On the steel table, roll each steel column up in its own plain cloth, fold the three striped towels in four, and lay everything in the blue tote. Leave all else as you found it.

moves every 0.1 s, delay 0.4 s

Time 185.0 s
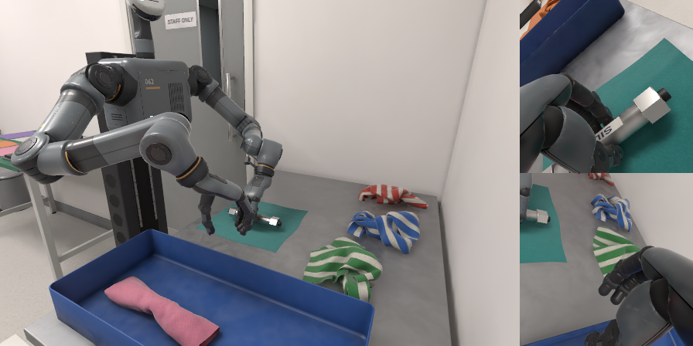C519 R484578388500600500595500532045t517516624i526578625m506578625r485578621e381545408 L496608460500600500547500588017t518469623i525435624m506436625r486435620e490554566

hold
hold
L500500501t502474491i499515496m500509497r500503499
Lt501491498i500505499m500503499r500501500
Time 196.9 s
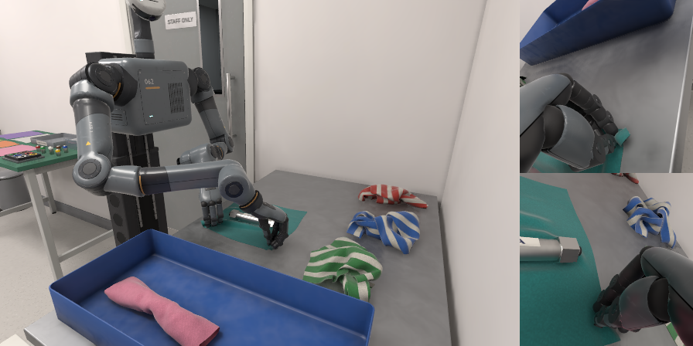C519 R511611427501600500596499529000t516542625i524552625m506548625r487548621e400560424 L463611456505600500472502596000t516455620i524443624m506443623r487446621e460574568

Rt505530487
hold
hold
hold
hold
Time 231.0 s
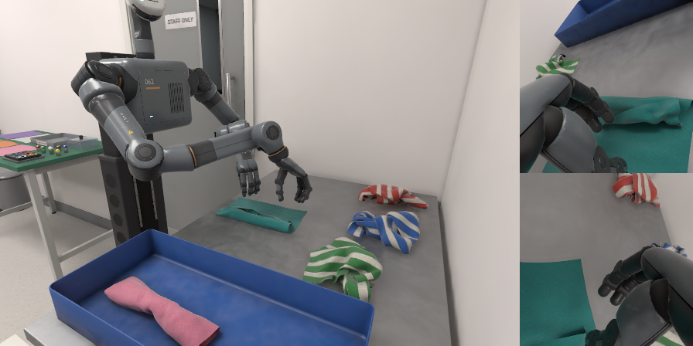C519 R527595464490597478595516527042t517518624i526576625m506576625r485576621e427554436 L490595486503600496471505596042t517482624i526424625m506424625r485424621e473558601

R485507497509500491500 L527495515501493501500
R485508499509500491500r500501500 L526496513502493501500t500501500i500499500m500499500
R485508501509499491500 L524497509502492501500
R486506502509499492500 L522498505501493501500
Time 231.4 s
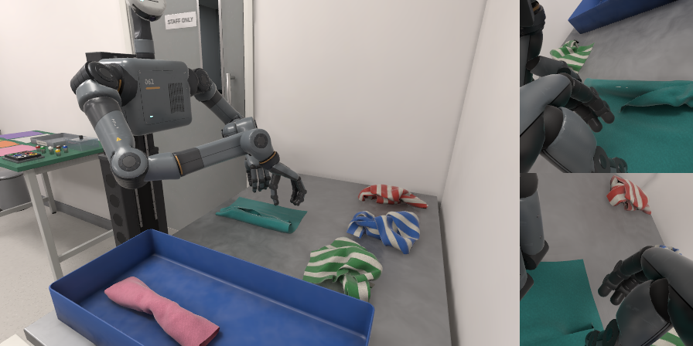C519 R522597462502599490596501529043t517517624i526576625m506577625r485577621e414560432 L501593494502600497461503592043t517483624i526423625m506423625r485423621e473554605

R486506504506500495500 L521499502
R487507507 L521500501500500500500
R487507509 L522501500500502500500
R486506510 L521501498500503500500
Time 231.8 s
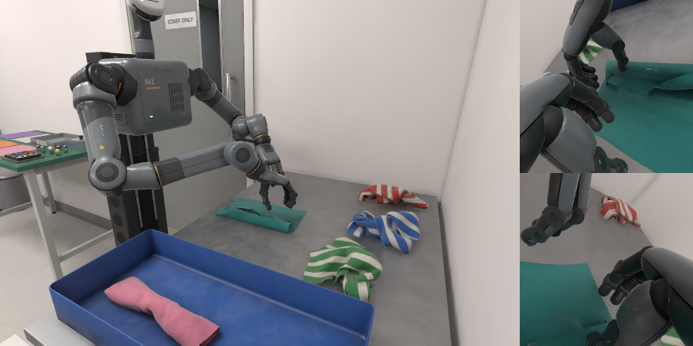C519 R517600462514599502595486529044t517517624i526577625m506577625r485577621e404564431 L510592498500600499452501588045t516484624i526423625m506422625r485423621e475552606

R485506510 L520501497
R485506510 L519501496500502499500
R485505511 L518501494500502499500
R486504511 L517502493500503500500
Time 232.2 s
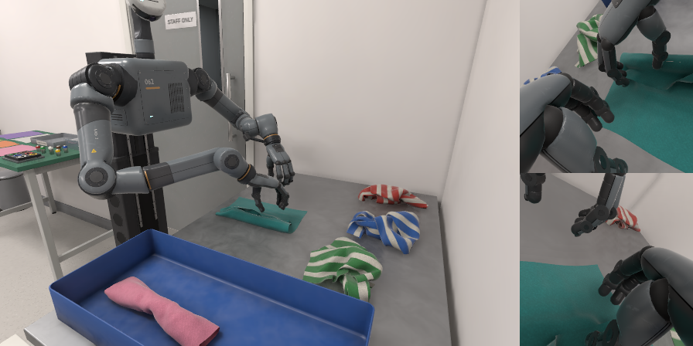C519 R511603466517598505594482528044t517516624i526577625m506577625r485577621e396567432 L519592498500600499453500588045t516484624i526423625m506422625r485423621e478551605

R487503510 L515503491500503500500
R486503510 L513504489500503500500
R486502511 L511505487499504500500
R487501510 L510505485499504499500
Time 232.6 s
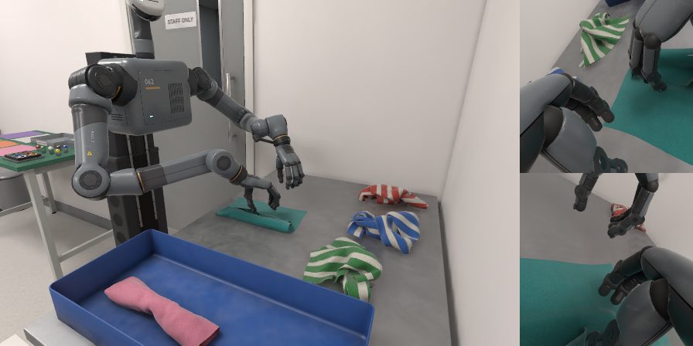C519 R503605471517598505594483528044t517516624i526577625m506577625r485577621e388570435 L528593496500600500456500590045t516484624i526423625m506422625r485423621e483549600

R487501511 L509506484500504499500
R487502511 L507508484500504500500
R488502511 L506508486499504500500
R489502510 L504507487499504499500
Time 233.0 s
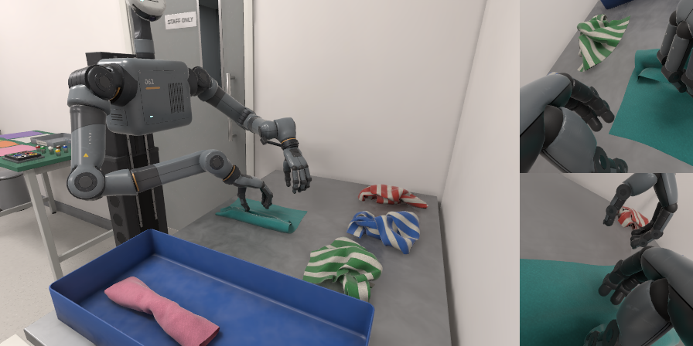C519 R498606475516598505594483529044t517517624i526577625m506577625r485577621e385571437 L533595491500600499461501592045t516484624i526423625m506422625r485423621e486549596

R489501511 L502506489
R489501512 L501506490500502500500
R489502512 L500506491
R489502512 L499506490500501500500
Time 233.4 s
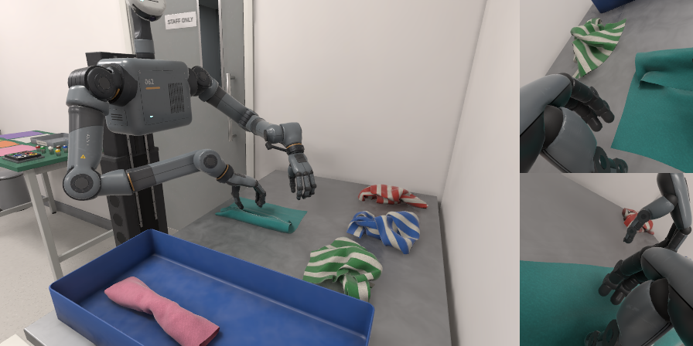C519 R492607480516598505594483529044t517516624i526577625m506577625r485577621e379572440 L537598484500600499467501595045t516484624i526423625m506422625r485423621e489550588

R490502512 L499506491
R492502512 L500506493500501500500
R494501512 L499506494
R496500512 L499506496500501500500
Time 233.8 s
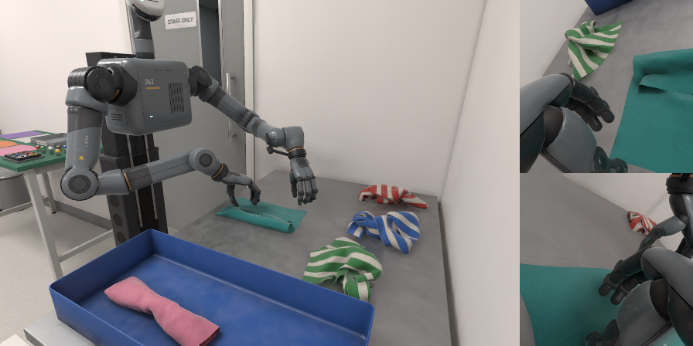C519 R487608485516598505594483529044t517516624i526577625m506577625r485577621e375573443 L537601480500600499470501595045t516484624i526423625m506422625r485423621e490551583

R498500513498501502500 L499505497
R500499514496501505500 L500505498
R502498516496500506500 L500505498
R504497517496500506500 L500505499
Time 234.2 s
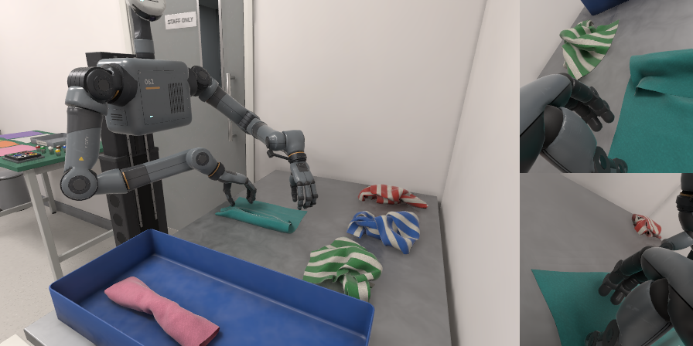C519 R484608490516599505594483529044t517516624i526577625m506577625r485577621e373574446 L536604477500600499471501596045t516484624i526423625m506422625r485423621e490551580

R506496518496500506500 L500504499
R506496518496500506500 L500503500
R504497511 L500502500
hold
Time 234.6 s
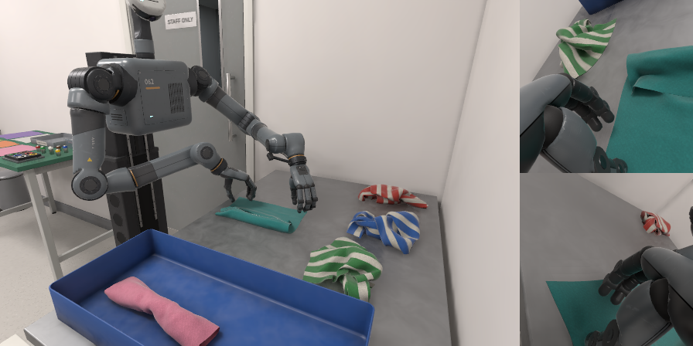C519 R485608496510600500595491529044t517516624i526577625m506577625r485577621e377576450 L536606476500600499471501596045t516484624i526423625m506422625r485423621e490552579

R500499500500500500500
hold
hold
R500504500 L500503500
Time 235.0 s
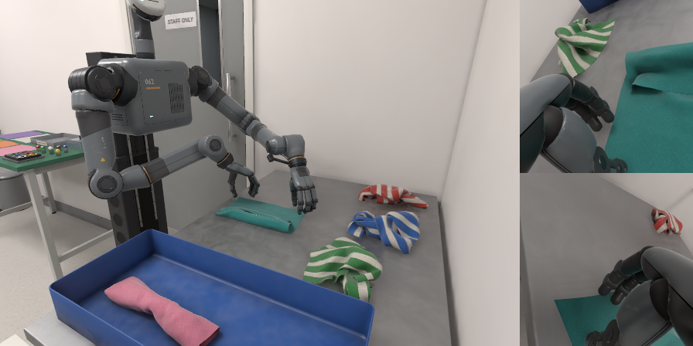C519 R487606502503600496596498529044t517516624i526577625m506577625r485577621e386577454 L537607476500600499471501596045t516484624i526423625m506422625r485423621e490552579

R499508500 L499506500
R498509499 L499507500
R498509499 L499507500
R499509499 L500507500
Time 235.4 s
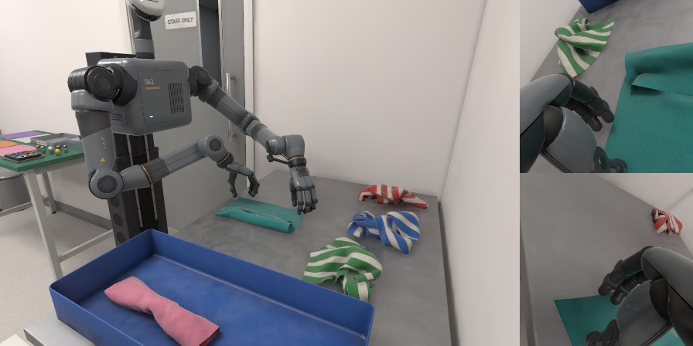C519 R487606502503600496596498529044t517516624i526577625m506577625r485577621e386577454 L536607476500600499471501596045t516484624i526423625m506422625r485423621e490552579

R499508500 L500506500
R499505500 L500504500
hold
hold
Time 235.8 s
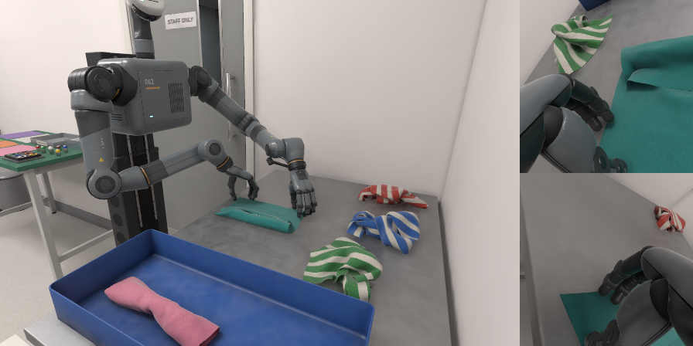C519 R486610501503600496596498529044t517516624i526577625m506577625r485577621e385577454 L536610476500600499471501596045t516484624i526423625m506422625r485423621e489553579

Rt500499500 Lt501500500
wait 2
R501502499
Rt501498500
hold
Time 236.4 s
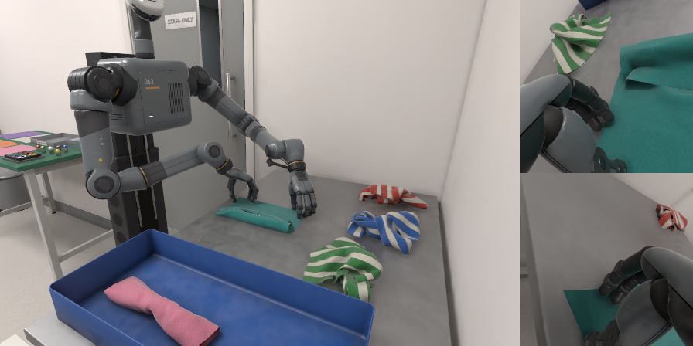C519 R486612501503600496596498529044t517516623i526577625m506577625r485577621e384577454 L536611476500600499471501596045t516484623i526423625m506422625r485423621e489553578

Lt501499500
R500502500
Rt500501501i500498500m500498500r500498500 Lt501497500i500502500m500502500r500502500
Rt500505500i500496500r501494500 Lt501491499i500505499r500505500
Rt501512499i499493499m500496499r501494500 Lt502482497i499510498m500505499
Rt500502500i500500499m500499500r500501500 Lt502476495i499513498m500507499r500505500
Rt500501500i500499500m500498500r500501500 Lt502480495i499511498m500507498r500504500
Ri500501500r500501500 Lt500490498m500506499r500505500
Rt500500501i500499500m500498500r500497500 Lt500500501i500502500m500504500r501506500
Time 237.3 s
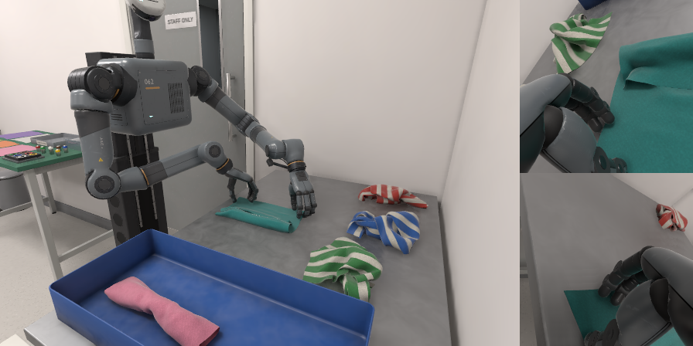C519 R485612501503600495596498529041t517517624i526574625m506576625r485574621e384577454 L536611476500600499471501596039t517481623i526426624m506424625r485426621e489553578

Rt500502500m500499500r501494500 Lt499506503i500499501r500505500
Rt501510498i500495499m500497499 Lt499507503i500498502r500505500
Rt501519495i499490498m500494498r500496500 Lt499507502m500501501r500504500
Rm500495499r500498500
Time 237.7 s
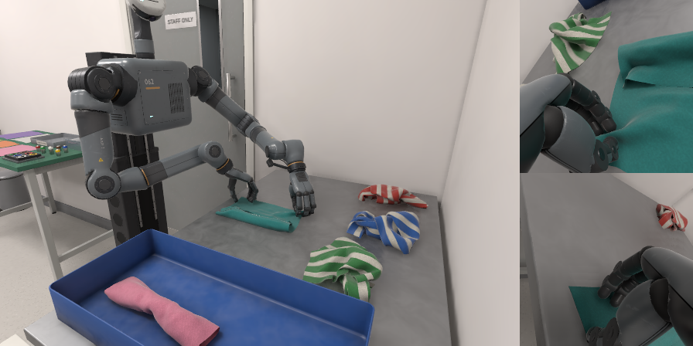C519 R486612501503600496596498529034t517522623i526573624m506573624r485573621e384577454 L536612476500600499471501596008t518460619i525438622m506432623r486432621e489554578

Rt501516495i499490498m500494499r500497500 Lt500505501i500497501m500500501r500500501
Rt501507499i500495500r500497500 Lt500506502i500496501m500499501r500496500
Rt499484505i501506503m500502502r500502500 Lt500507502i500495501m500498501r499494500
Rt498483506i501507503m500501502r500501500 Lt499505501i500497501m500501500r500497500
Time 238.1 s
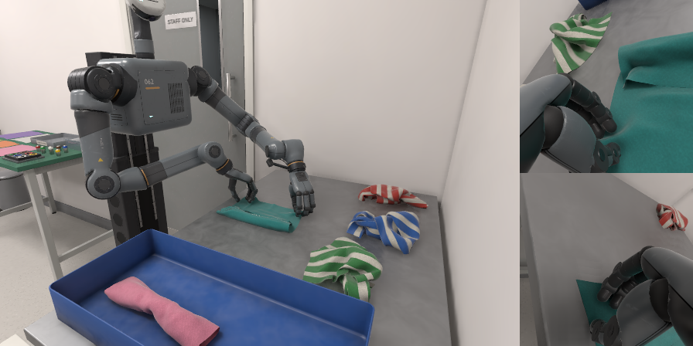C519 R486612501503600495596498529017t518534621i525566623m506569623r486568621e384577454 L536611476500600499471501596014t517466622i525437624m506433624r486437621e489554578

L500502501500500500500t499504501m500501500r500499500
Rr500499500 Lt499504501
Rt500500501i500499500r500495500 Lt500498500i500502500m500501500r500505500
Rt500499500i500498500m500498500r500497500 Lt501489497i499507498m500504499r501506500
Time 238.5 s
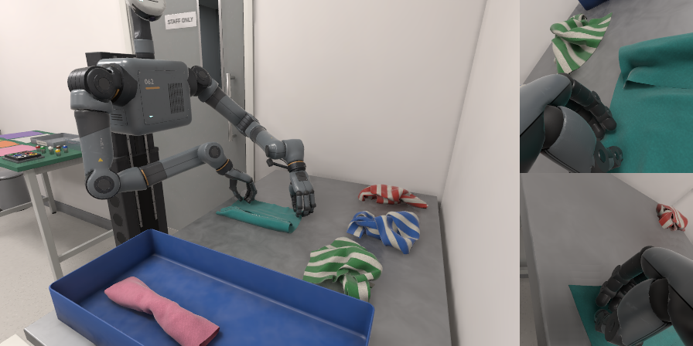C519 R486612501504600496596498529016t517533622i525564624m506567624r486567621e384577454 L536611476500600499471501596021t517470623i525433625m506433625r486433621e489554578

Lt502480494i499512497m500506498
Rm500498500 Lt502481494i499511497m500506498r500503500
Rt500499500i500499500r500497500 Lt501485494i499509497m500505498r500502500
Rt501507499i500495499m500498499r500495500 Li499507498m500505499r500503500
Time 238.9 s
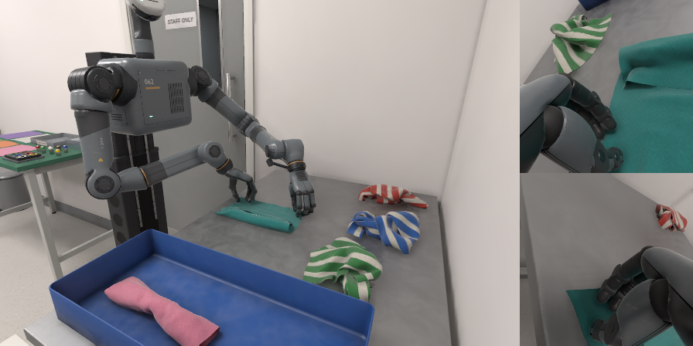C519 R486612501503600496596498529019t517530624i525566625m506566625r486564621e384577454 L536611476500600499471501596017t517469623i525436624m506435625r486437621e489554578

Rt502516495i499490497m500496498 Lt501494498i500506498m500503499
Rt503525491i499486495m500493497 Lt501500501i500503499m500501500r500503500
Ri499489496m500494498r500498500 Lt501496499i500506498m500502500
Rr500498500 Lr500502500
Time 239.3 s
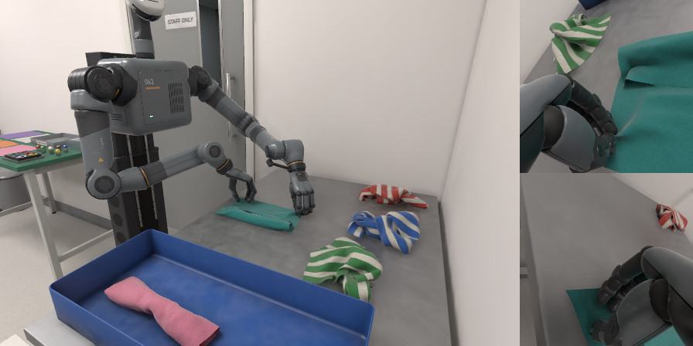C519 R486612501503600496596498529018t517530623i525564625m506564625r486563621e384577454 L536611476500600499471501596000t518453618i524443623m506441622r486440621e489554578

Ri499491497m500497499r500498500 Lt502493498i499508498m500503500r500502500
Rt502512495m500497499r500498500 Lt502491497i499509497m500503499
Rr500498500 Lt503490496i499510496m500503499r500502500
Rt502513495i499489497m500497500r500498500 Lt503489496i499511496m500504499r500502500
Ri499489496m500496499r500498500
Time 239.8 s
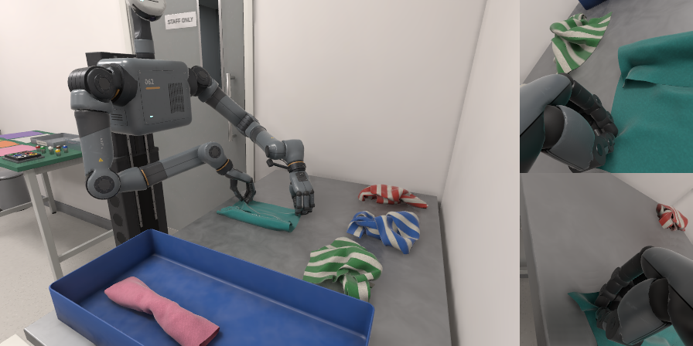C519 R486612501503600496596498529000t518544619i524557623m506558622r486558621e384577454 L536611476500600499471501596000t517452618i524444623m506444622r487444621e489554578

Rt502514494m500496499 Lt503489495
Rt502515494i499488496m500496499r500498500 Li499512496m500504499r500502500
Lt503488494i499512495
Ri499488495 Lt503488495
Rt502516493i499487495m500495499r500498500 Li499513495m500505498
Lr500501500
Rm500495498 Lt503487494
Rt503517492i499486494m500495497r500499500 L500502500m500505498r500501500
hold
R500499499m500495498 L499500500r500501500
R500496499 L499497499i499513494
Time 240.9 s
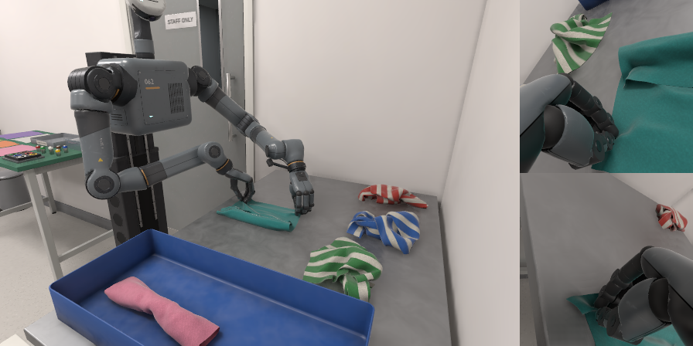C519 R486612501503600496596498529000t517545621i524556624m506555624r487552621e384577454 L536611476500600499471501596000t516451619i524445624m506446624r487449621e489554578

R500493498501500500500 L499494498501500499500i499514494m500506497
R500492498 L499491497
R499491498 L497491497
R498491497501500499500 L497490497
R498490496 L497489496502500499500
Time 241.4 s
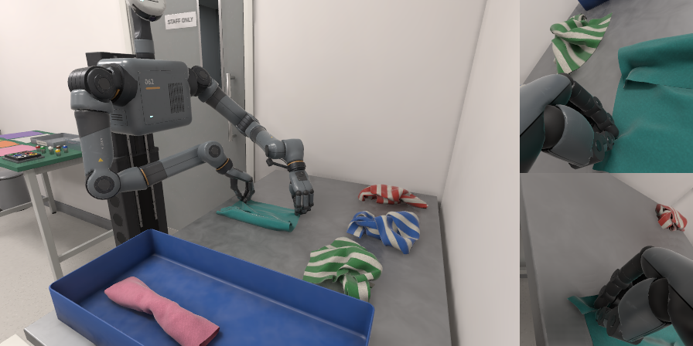C519 R486611501503600496596498529000t517545621i524556624m506554623r487551621e384577454 L536610476501600499471501596000t516451619i524445624m506446624r487450621e489553579

R497489495502500499500 L497488494r500499500
R496487493502500499500 L496488492502500499500
R495486491502500499500 L495487491503500499500
R494485490502500499500 L494485490503500499500t503489495i499512495m500504498
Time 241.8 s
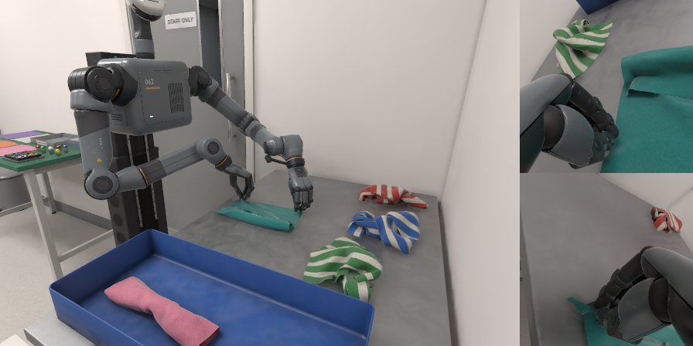C519 R485607500504600497596497529000t517545621i524556624m506554623r487551621e383577453 L535606475502600501471500596000t516451619i524445624m506446624r487450621e490553578

R494486490502500499500 L494485490502500499500t502497498i499507497m500502499
R496492493 L496490493t501505501i500502499m500499500
Lt500508502i500500501m500498501
R500500500500500500500 Lt500507502
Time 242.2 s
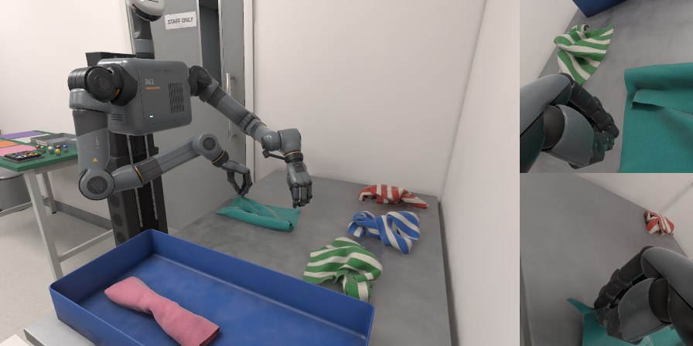C519 R484601497506600500596494529000t517545621i524556624m506554623r487551621e381576451 L533601471503600504471497596000t516451619i524445624m506446624r487449621e491552576

hold
Lt500504502i500503500m500504500
R500500500500500499500 Lt500507502i500497500m500497500r499493500
R500500500498500496500 L500500502499499500500t500505501m500497500
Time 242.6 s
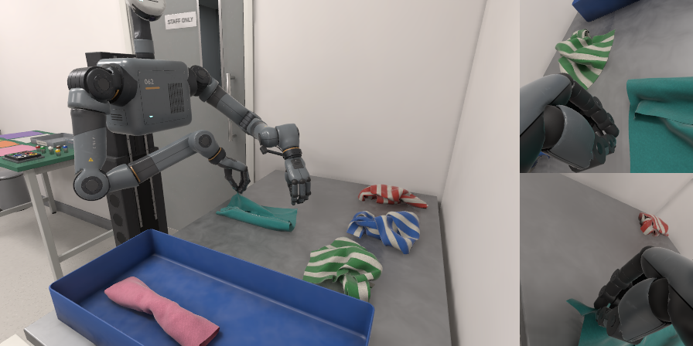C519 R482599494506600502596493529000t517545621i524556624m506554623r487551621e379576449 L532597469504600505471496596000t516457621i524444625m506445624r487449621e492551573

R499500501496500494500 L501500505499498500500t500504501m500495500
R498500501496500492500 L501500506499497501500t500504500i500496500m500496500r500495500
R498501501496500492500 L500500506498497501500t500503501
R498501501496500492500 L500501505498497501500t500504500i500496499m500496500r500495500
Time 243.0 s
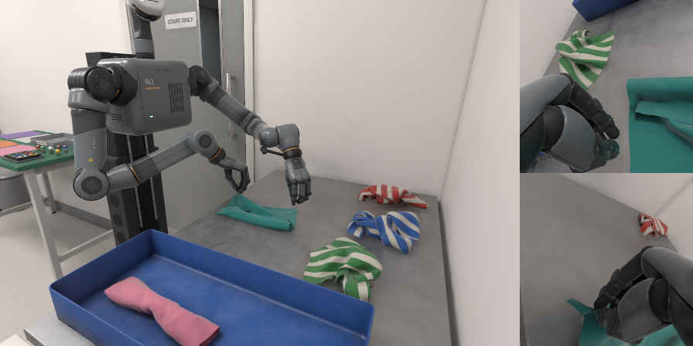C519 R482598494508600502595492529000t517545621i524556624m506554623r487551621e379576449 L532597469504600505471496596002t516463623i524444625m506445624r487446621e492551573

R498501501496501492500 L500502505499496501500t500502500m500498500r500498500
R499501500495501492500 L500501506499496501500t501504500i500495500m500495500r500495500
R499501500495500492500 L500501506499497501500t501502500i500498500m500498500r500498500
R499500500495500491500 L500501505498497501500t500506500i500495500m500494500r499495500
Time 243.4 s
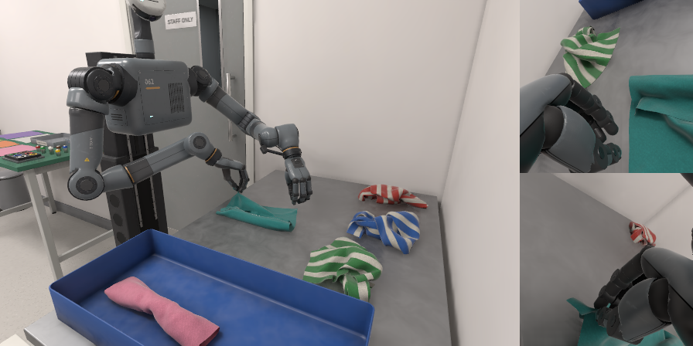C519 R482599494519598495594483530000t517545621i524556624m506554623r487551621e374576449 L532598472502600503467498594011t516467624i525440625m506440624r486440621e491552576

R498500501496500492500 L499502505498497501500t500503500i500498500m500498500r500498500
L499502505499497500500t500505500i501495500m500495500r500495500
L499503505499496500500t500502500i500498500m500498500r500498500
R501501500500500499500 L499505504499496500500t500505500i500495500m500495500r500495500
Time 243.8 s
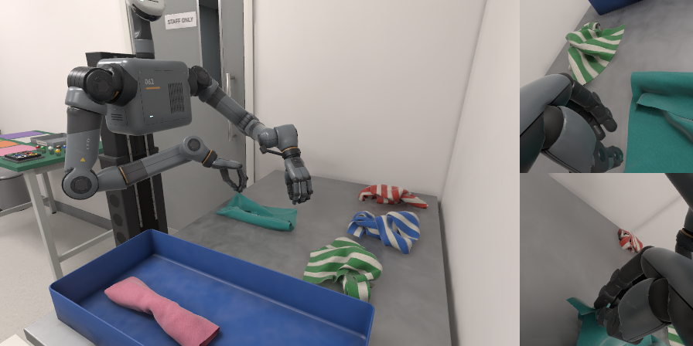C519 R482599494531594489591474531000t517545621i524556624m506554623r487551621e369575451 L532598474501600501462499592018t517470623i525436625m506436624r486435621e490553579

L498507505500496499500t500502500i500498500m500498500r500498500
R500500500500500500500 L498508505500497499500t500505500i500495500m500495500r500495500
L498508505499497500500t500502500i500498500m500498500r500498500
L498510505499496500500t500505500i500495500m500495500r500495500
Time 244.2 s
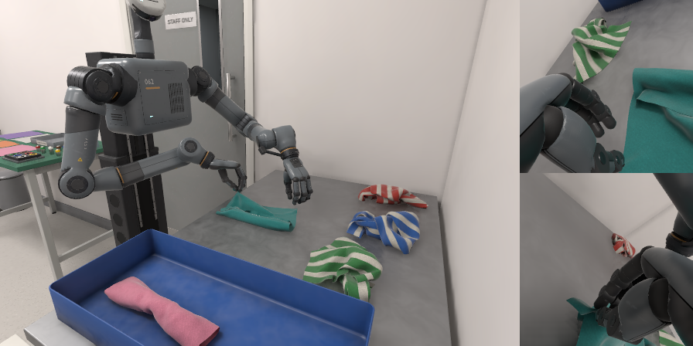C519 R482599495536592486590470532000t517545621i524556624m506554623r487551621e366575452 L532599476500600499457501590027t517475623i525432624m506431625r485431621e488554581

L498510505500496500500t500502500i500498500m500498500r500498500
L497511504500496500500t500505500i500495500m500495500r500495500
L497511504499497499500m500497500
L498507503
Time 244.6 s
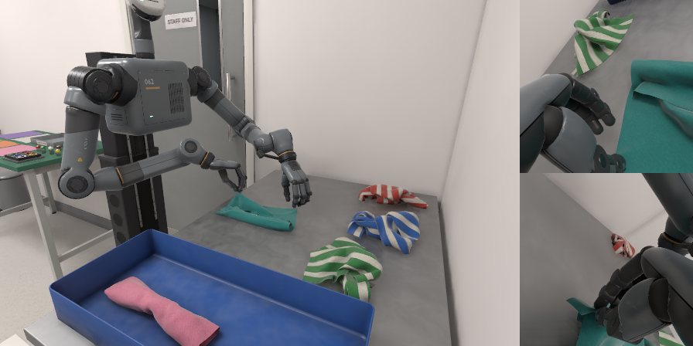C519 R482599495536592486590469532000t517545621i524556624m506554623r487551621e366575452 L531603478501600498452502588035t517479623i526427625m506427625r485427621e485556583

L499503502500499500500
hold
hold
L500502499
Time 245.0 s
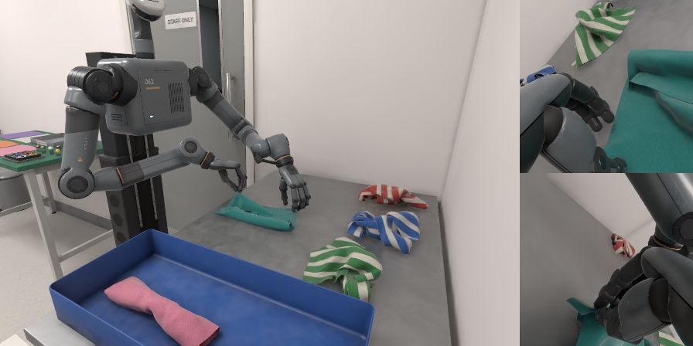C519 R482599495536592486590469532000t517545621i524556624m506554623r487551621e366575452 L530607480502600497448503585045t517484623i526422625m506422625r485422621e481559585

L500505499
L500506498
L499506498
L499506499
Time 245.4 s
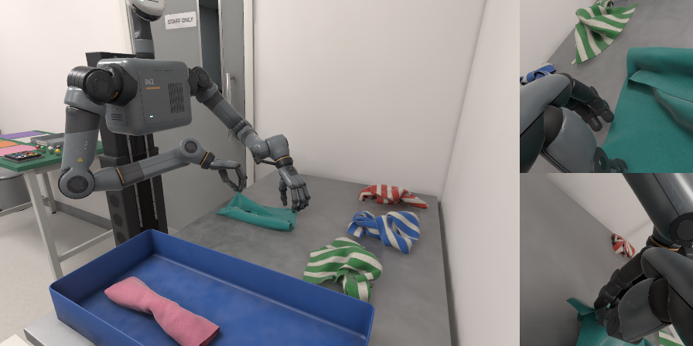C519 R482599495536592486590469532000t517545621i524556624m506554623r487551621e366575452 L530608480502600497447503585045t517484623i526422625m506422625r485422621e481559585

L499506499
L499504499
hold
hold
